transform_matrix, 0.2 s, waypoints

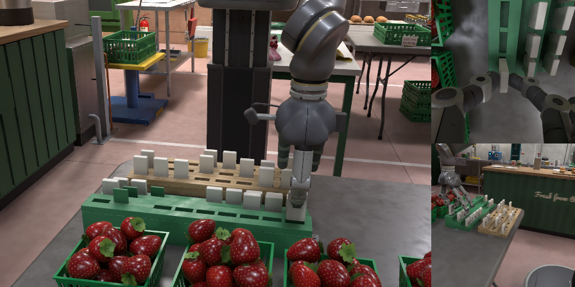R 732 231 130, 0 0 -100, -100 -3 0, 8, tips 0 -16 176, 30 110 168, 0 16 178, -30 111 168. Base. Camera 1423 217 500, -91 -18 -38, -20 98 2
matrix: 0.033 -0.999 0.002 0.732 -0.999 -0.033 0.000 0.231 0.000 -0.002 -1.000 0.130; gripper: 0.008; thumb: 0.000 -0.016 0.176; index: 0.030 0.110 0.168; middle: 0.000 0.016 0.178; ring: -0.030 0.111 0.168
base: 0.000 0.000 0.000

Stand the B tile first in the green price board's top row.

matrix: 0.034 -0.999 0.003 0.732 -0.999 -0.034 0.000 0.231 0.000 -0.003 -1.000 0.123; gripper: 0.000; thumb: 0.000 -0.012 0.175; middle: 0.000 0.010 0.176; ring: -0.030 0.111 0.167
